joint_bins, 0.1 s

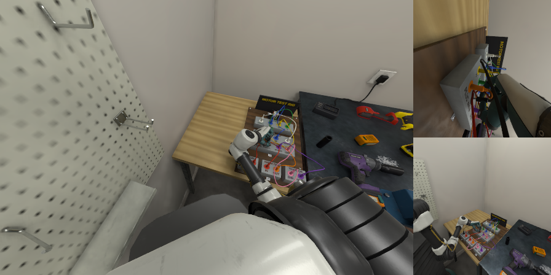R joints -5 18 99 -46 -87 20, 317 -494 68, -45 -67 -59, 81 -59 4, 0, tips 14 37 107, 22 57 109, 7 45 63, -10 43 56, -22 42 50. Torso joints 422. Base. Head -22 53. Camera 62 -33 666, 55 -22 -81, -37 -93 0

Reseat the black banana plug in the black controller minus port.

128 128 128 128 128 128 0 128 127 128 128 128 128 128 128 128 128 128 128 128 128 128 128 128 128 128 128 128
